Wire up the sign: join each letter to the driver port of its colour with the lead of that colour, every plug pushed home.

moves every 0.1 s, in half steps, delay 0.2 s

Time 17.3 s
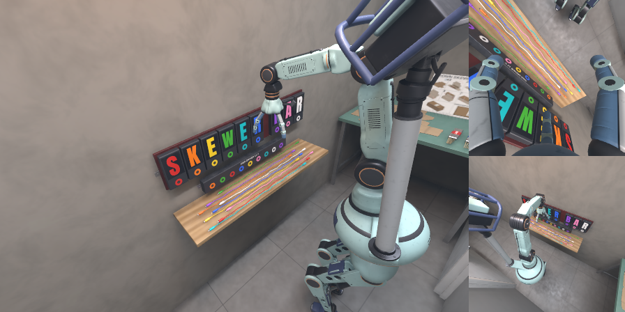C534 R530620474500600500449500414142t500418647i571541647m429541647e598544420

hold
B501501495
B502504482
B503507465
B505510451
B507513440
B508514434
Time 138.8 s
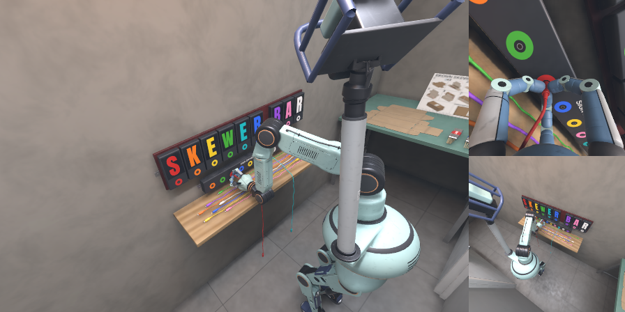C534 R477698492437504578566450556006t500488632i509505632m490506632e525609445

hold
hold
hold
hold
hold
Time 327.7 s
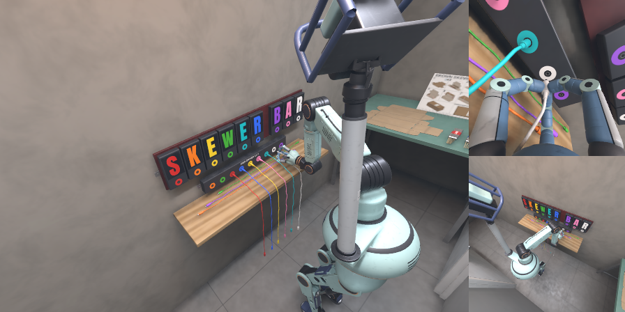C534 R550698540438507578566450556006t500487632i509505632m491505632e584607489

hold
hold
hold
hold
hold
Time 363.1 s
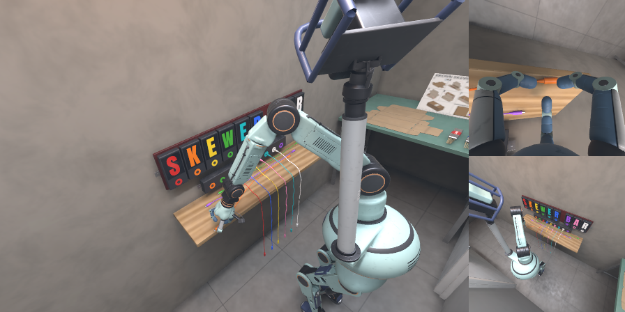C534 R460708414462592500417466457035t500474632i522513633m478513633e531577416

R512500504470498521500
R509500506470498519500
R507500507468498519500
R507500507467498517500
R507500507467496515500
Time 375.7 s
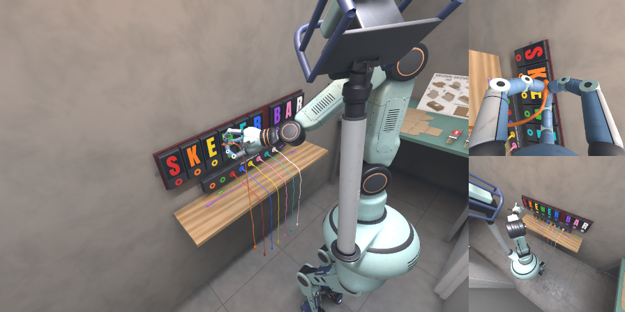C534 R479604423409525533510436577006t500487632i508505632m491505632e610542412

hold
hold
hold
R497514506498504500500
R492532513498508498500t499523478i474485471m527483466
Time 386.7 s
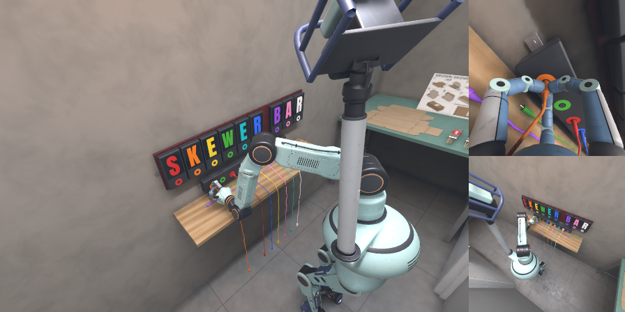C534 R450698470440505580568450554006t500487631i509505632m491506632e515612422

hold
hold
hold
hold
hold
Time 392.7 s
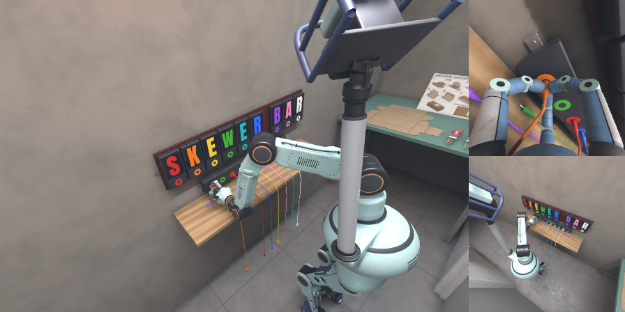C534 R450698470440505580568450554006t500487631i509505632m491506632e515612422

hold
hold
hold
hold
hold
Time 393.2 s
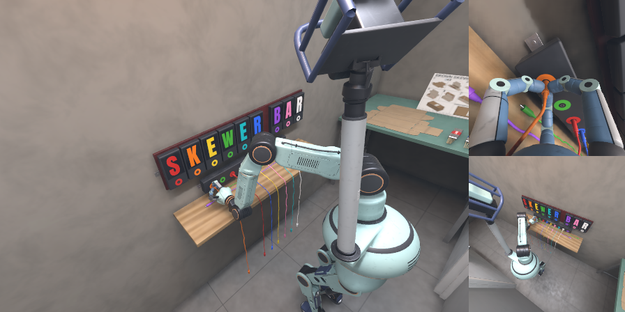C534 R450698470440505580568450554006t500487631i509505632m491506632e515612422

hold
hold
hold
hold
hold
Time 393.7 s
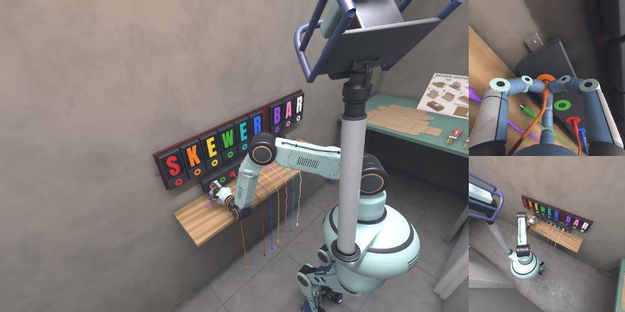C534 R450698470440505580568450554006t500487631i509505632m491506632e515612422

hold
hold
hold
hold
hold
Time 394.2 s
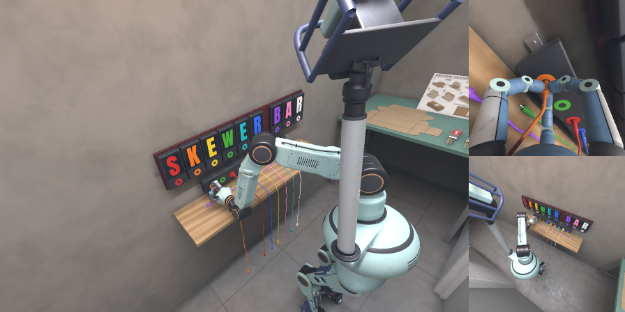C534 R450698470440505580568450554006t500487631i509505632m491506632e515612422

hold
hold
hold
hold
hold
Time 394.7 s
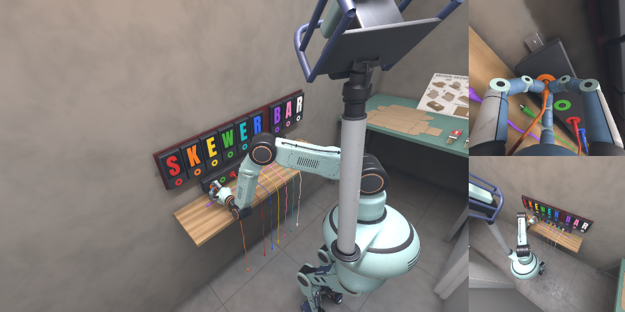C534 R450698470440505580568450554006t500487631i509505632m491506632e515612422

hold
hold
hold
hold
hold
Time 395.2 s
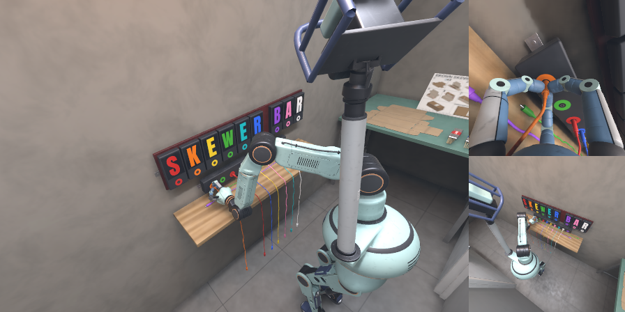C534 R450698470440505580568450554006t500487631i509505632m491506632e515612422

hold
hold
hold
hold
hold
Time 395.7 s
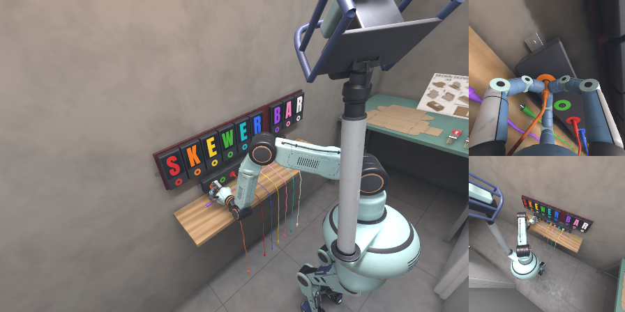C534 R450698470440505580568450554006t500487631i509505632m491506632e515612422

hold
hold
hold
hold
hold
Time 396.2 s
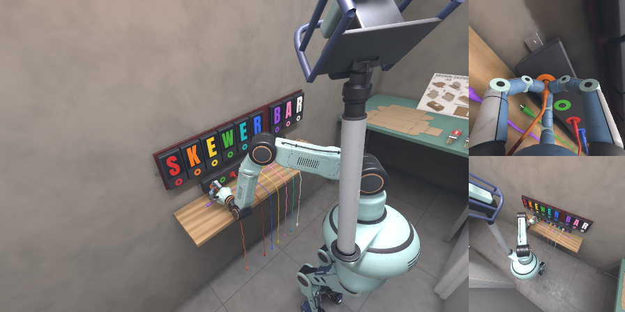C534 R450698470440505580568450554006t500487631i509505632m491506632e515612422

hold
hold
hold
hold
hold
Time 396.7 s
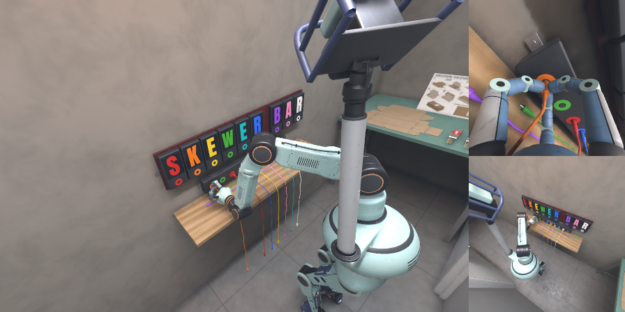C534 R450698470440505580568450554006t500487631i509505632m491506632e515612422

hold
hold
hold
hold
hold
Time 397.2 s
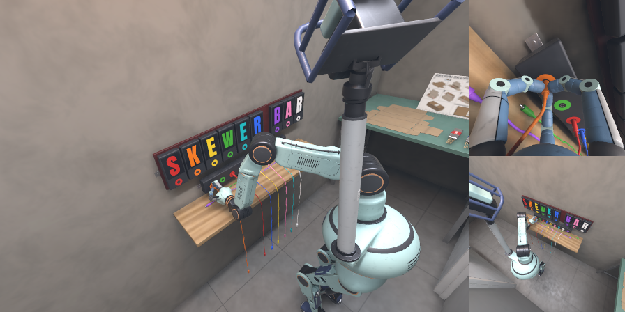C534 R450698470440505580568450554006t500487631i509505632m491506632e515612422

hold
hold
hold
Rt500520483i474486471m525484471
Rt500509494i487493490m513492490
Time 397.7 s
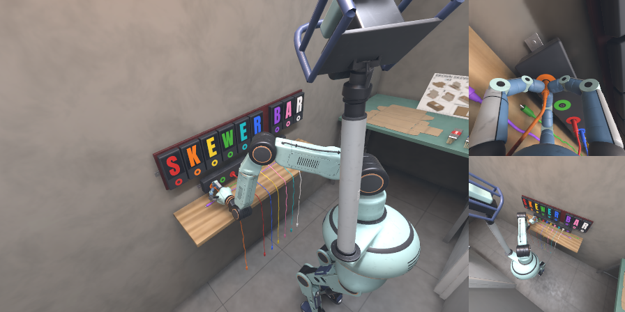C534 R450698470440505580568450554006t500487631i509505632m491506632e515612422

Rt500499500i500500501m500500501
Rt500497500i502501500m498501500
R500500498t500495500i504502500m496502500
Rt500493500i508505499m493503499
Rt500497500m493503499
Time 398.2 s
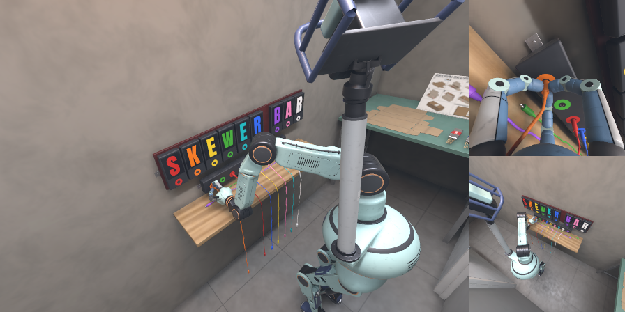C534 R450698470440505580567450554010t500485632i510505633m490507633e515612422

Ri504503500m496502500
hold
R505500493t500500501
R513500484t500500501
R525492470
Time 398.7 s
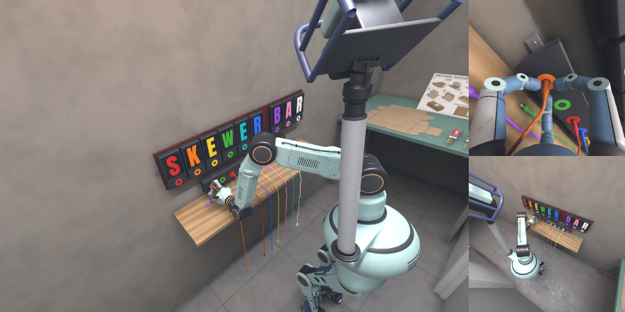C534 R450698470440505580567450554023t500481632i517510632m483510632e515612422

R535480459
R539460462498502498500
R541444474497502495500
R550446502493500491500
R561464533489500484500
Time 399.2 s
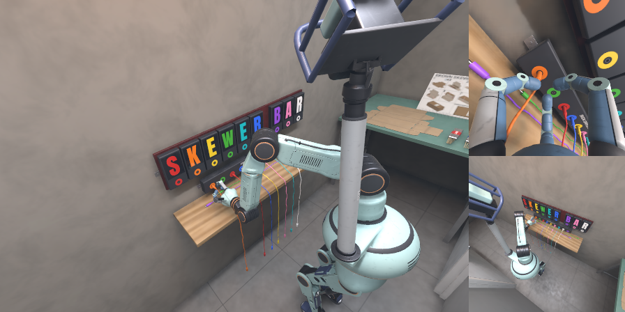C534 R457694462440506580567449554023t500481633i517510632m483510632e516605417

R569480558483502479500
R575492571479504478500
R581498576479504480500
R581500576479506480500
R579500574477508480500
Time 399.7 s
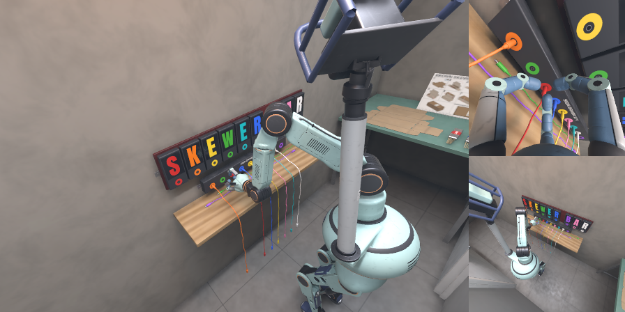C534 R477686473444528578559447561023t500481633i517510632m483510632e528584425

R581502572477508478500
R583504571476506476500
R584506569474506475500
R584508569471506477500
R585508571471506479500
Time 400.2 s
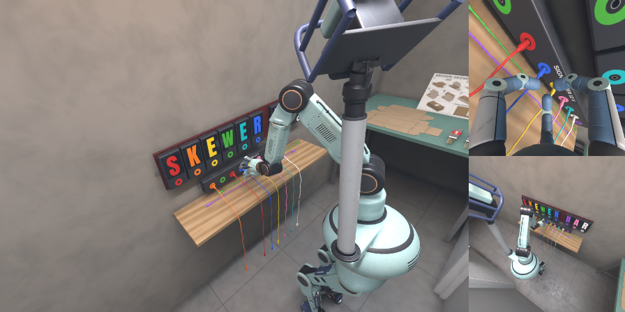C534 R499687493456554572552450569023t500481633i517510632m483510632e547570438

R583506571473506481500
R585506571473504481500
R584508569473502481500
R584510569475502482500
R585508571474500484500
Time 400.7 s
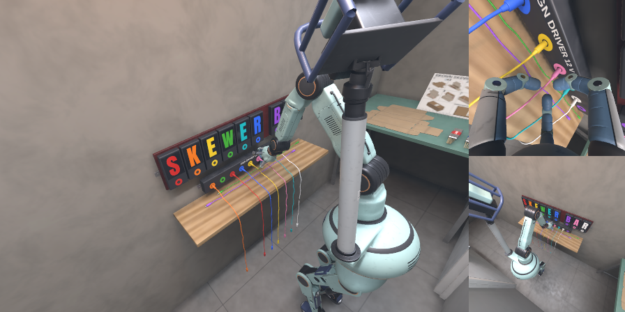C534 R523690512471578556546460579023t500481633i517510632m483510632e565563446

R585508571474498486500
R586510569474498487500
R590512570474496487500
R589512572474494487500
R585510571474492487500
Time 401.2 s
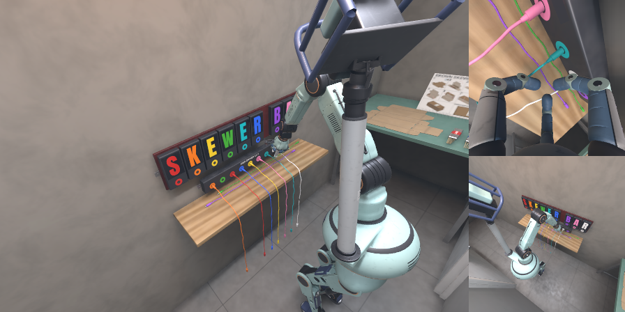C534 R547692531482592534540475588023t500481633i517510632m483510632e576565457

R583510571476490488500
R582514570477490490500
R571522571481490491500
R559528569488492490500
R543528558493494491500
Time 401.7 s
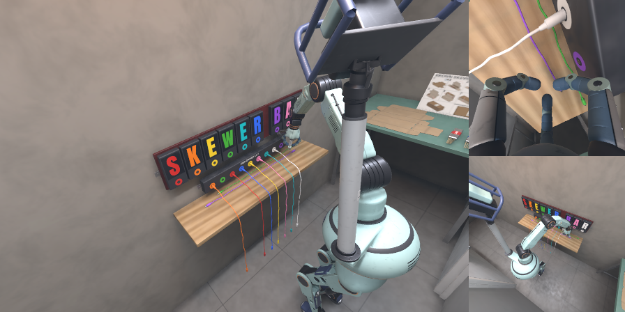C534 R570696550490599511531493595023t500481633i517510632m483510632e585578473

R523520542499496494500
R508512526499498496500
R501506508i501501501
hold
hold
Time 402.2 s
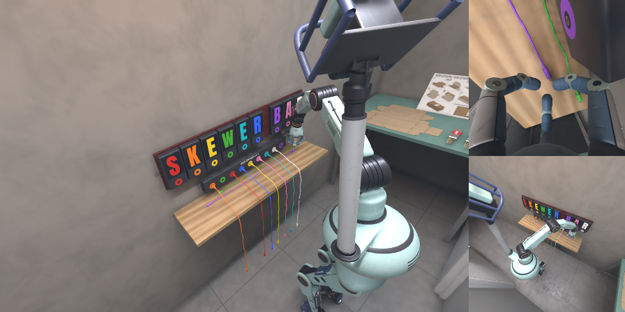C534 R579701561495600505526496597022t500481633i516509632m483510632e589593484

hold
hold
R498500502
hold
hold
R500512500500504500500
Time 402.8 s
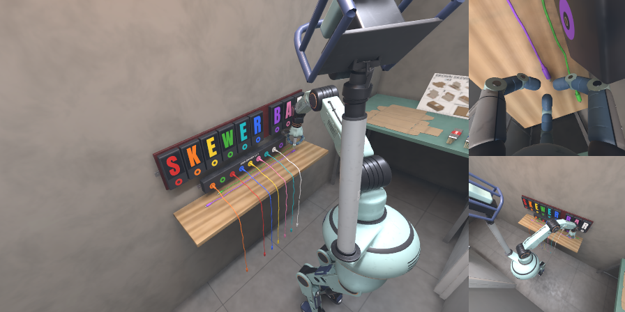C534 R579701561496600505526496597023t500481633i517510633m483510632e589593484

R500526500500508500500
R498542500500512502500
R498550500500514502500
R500546500500510500500
R500536498
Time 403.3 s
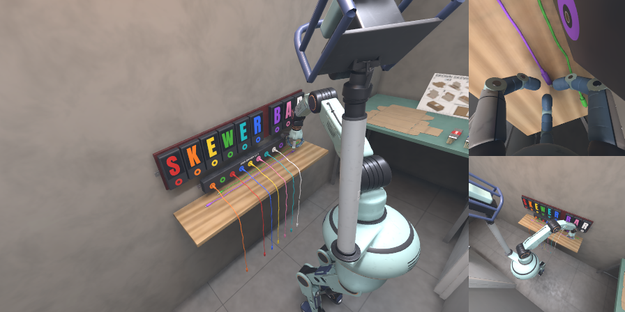C534 R579707561495600505531496595023t500481633i517510633m483510632e589596485

R500520500
R500512500
hold
hold
Rm500499500
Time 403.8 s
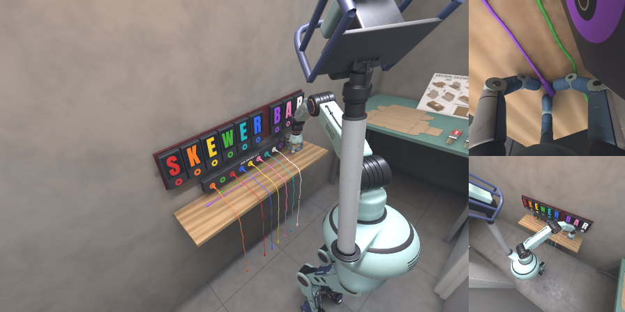C534 R579715561496600505535497594023t500481632i517510633m483510632e588601487

hold
Rt500505500i495497500m504497500
hold
Rm504498500
Rt500499500i498499499m501500500
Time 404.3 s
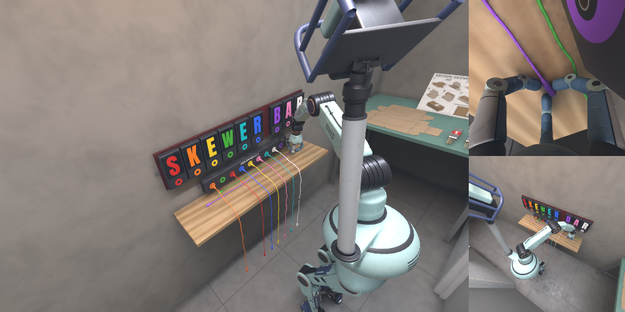C534 R579715561496600505535497594018t500483632i515509633m485508632e588601487

Rt500501498i496497496m503499498
Rt500503498i493496495m505498497
Rt500504498i494496496
Rm504499498
hold
hold
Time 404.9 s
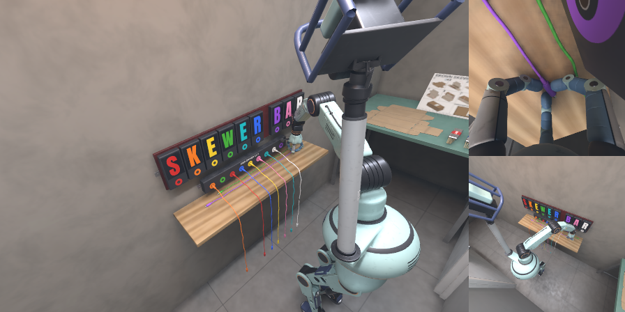C534 R579715561496600505535496594013t500485632i513508633m488506631e588601487

R500498500
R500492500
R503484496
R508474489500502500500
R513468480498504500500
R527474462498508500500
R540486442496510497500
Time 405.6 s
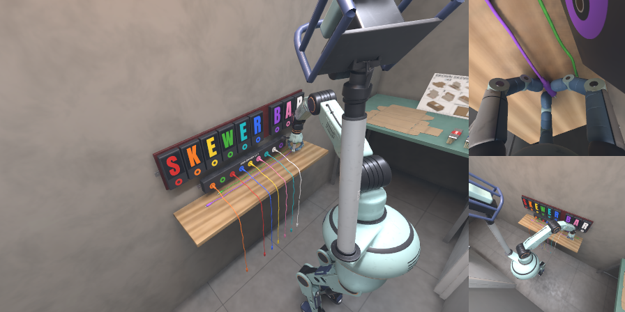C534 R579712561496600506535496593013t500485632i513508633m488506631e589598486

R553494426496514497500
R556500420494516497500i495495496m502501499
R556502420494516497500
R552504421494514497500
R539510436494512497500
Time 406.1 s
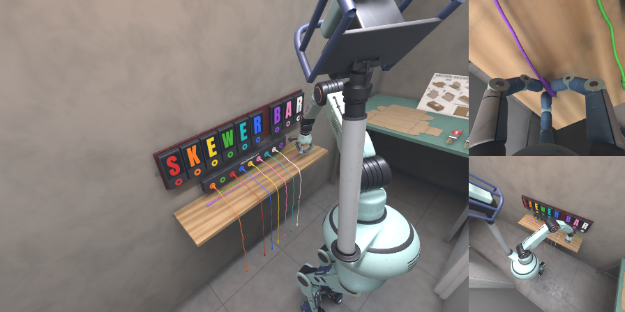C534 R591708544498600503546498589013t500485632i513508633m488506631e593584479

R526518452496508497500
R511526471498504498500
R500528488
R497520495
R498510500
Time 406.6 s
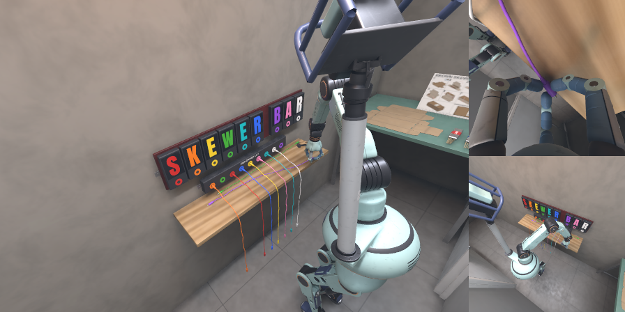C534 R600712528500600501554500584013t500485632i513508633m488506631e596579476

R500504500
hold
Ri494494495m502501500
hold
Rt500502499i496496497
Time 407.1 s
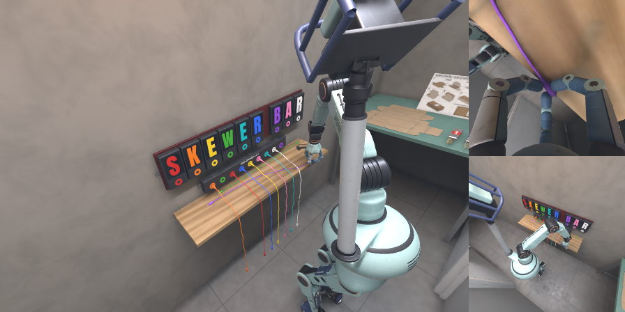C534 R600715528500600500554500584013t500485632i513508633m488506631e596581477

Rt500501499i498499499m501500499
Rt500499500i501501500m499500499
Rt500497500i503502500m497502500
Rt500495500i504502500m495503500
Rt500490500i508504500m491506501
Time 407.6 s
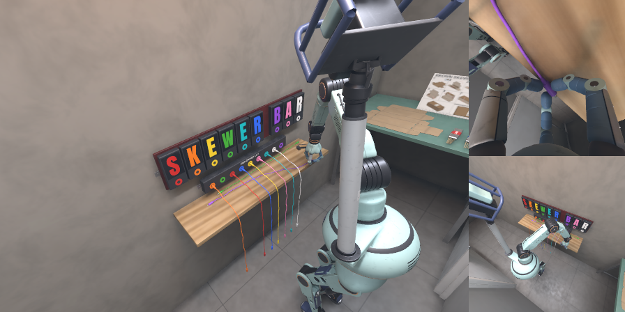C534 R600715528500600500554500584014t500485632i514508633m488506631e596581477

Rm493505501
Ri504502500
hold
hold
hold
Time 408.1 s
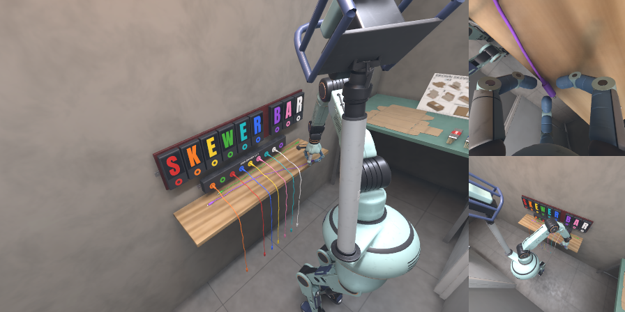C534 R600715528500600500554500584033t500475632i522512633m479512632e596581477

R500494500
R500486500500502500500
R500478500502506500500
R500474500504510503500
R498480498508518503500
R498490498510526504500
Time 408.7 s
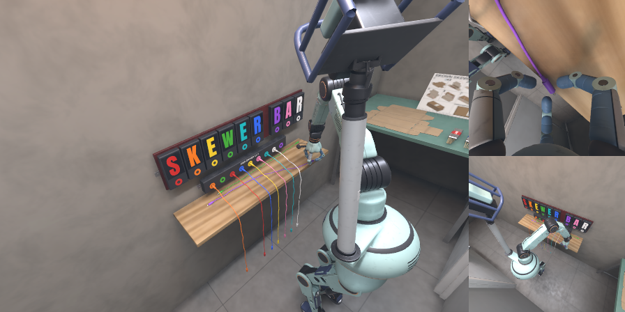C534 R600712528500600501556499583035t500474632i522513633m478512632e596579476

R499496496511530506500
R499498496513532506500
R497498495513534504500
R497500495513534504500
R497500495513534504500
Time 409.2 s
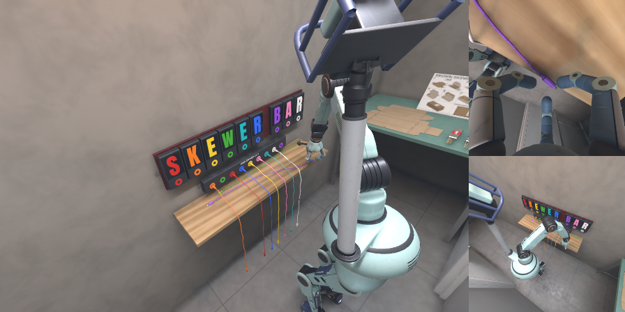C534 R599709527497599511574495567035t500474632i522513633m478512632e596574472

R497498495512534504500
R497498495512532504500
R497500495514532502500
R497500495514534502500
R495498495514534502500
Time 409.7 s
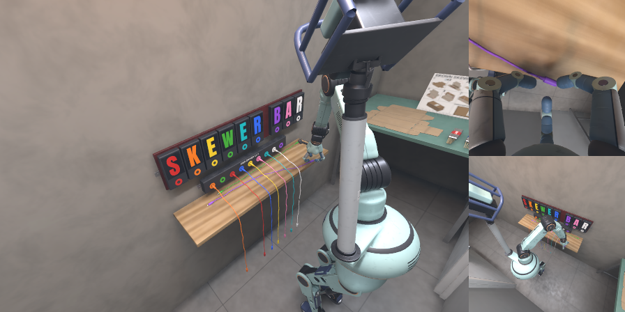C534 R598708527498598522590492542035t500474632i522513633m478512632e595571469

R495498495514532500500
R495500495514532500500
R497500495514532500500
R497500495516532499500
R495500495516532499500
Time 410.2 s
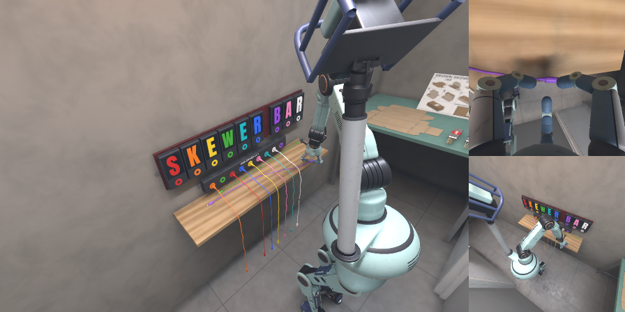C534 R597708526507593535599490507035t500474632i522513633m478512632e591570467

R495500495516532499500
R495498495516532499500
R495498495517532497500
R495500495519530495500
R494500497519530495500
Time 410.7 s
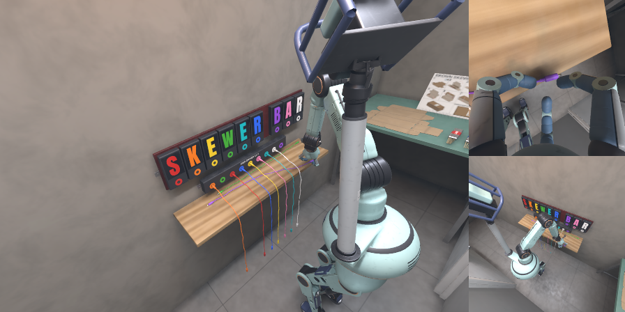C534 R597708525518588544597491478035t500474632i522513633m478512632e585571467

R494500497519530495500
R494500497521530495500
R494500497521528495500
R494500497521528493500
R495500495523528494500
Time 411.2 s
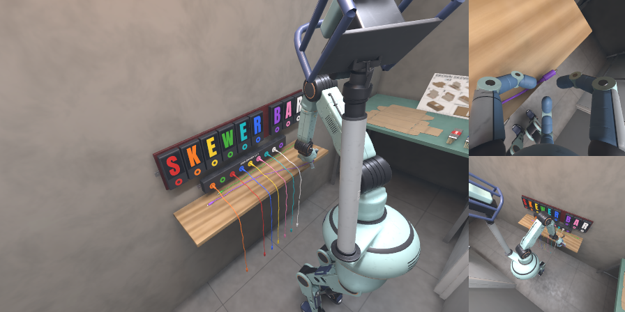C534 R596707524537577552585494447035t500474632i522513633m478512632e577575468

R493500495523526494500
R494500497523526494500
R494500497524526492500
R494500497524524492500
R495500495523522494500
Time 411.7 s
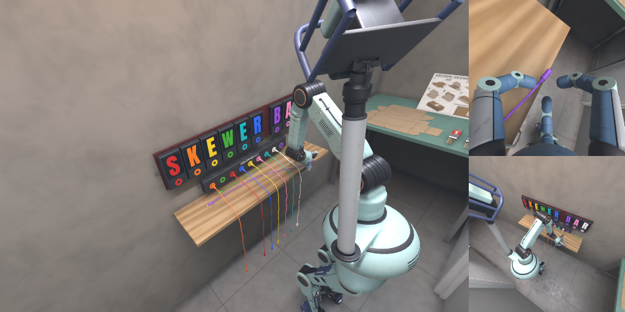C534 R595707523555563555568504427035t500474632i522513633m478512632e567582469

R496500497517518495500
R498500500511512496500
hold
hold
R507508505502498500500
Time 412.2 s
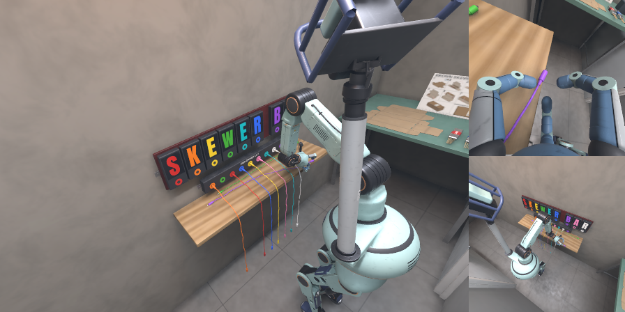C534 R594706522568550554554515417035t500474632i522513633m478512632e560590471

R514516511502496498500
R524524516500494498500
R527528519500492498500
R524526516
R516520513500496500500
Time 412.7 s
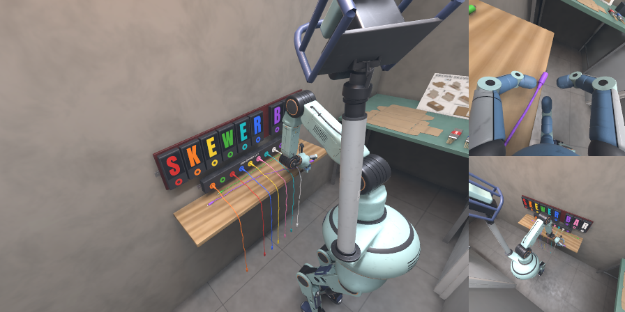C534 R597709524567548556556515419035t500474632i522513633m478512632e561593474

R511514508
R507508505
hold
R500502500
hold
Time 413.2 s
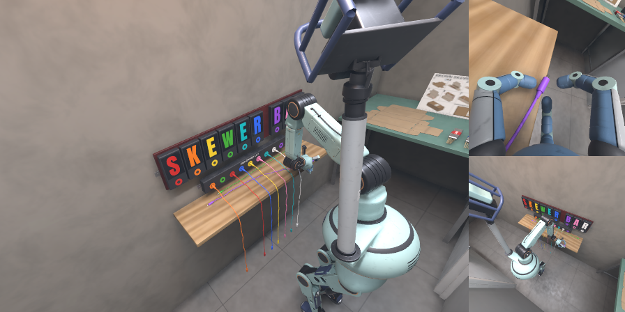C534 R601714527566548558559515421035t500474632i522513633m478512632e564598478

hold
Rt500506501i495497500m504498501
hold
Rt500505500m504498500
Rt500504500i495497500m505497500
Ri495497500m505497500
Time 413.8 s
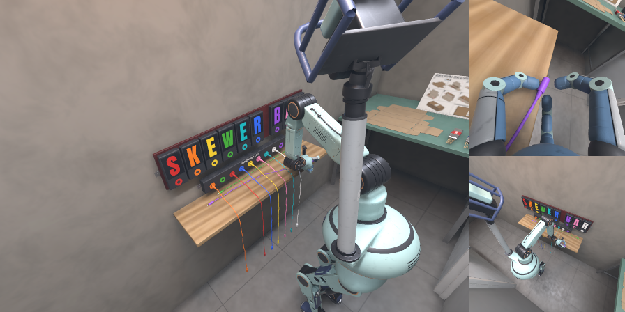C534 R601715527566548558559515421027t500479633i518510633m481511633e564598478

Rt500503500i495497500m505497500
Rt500504500i495497500m505497500
Rt500504500i495497500m505497500
R502500500t500502499i499500499m505497499
Rt500499500m505497500
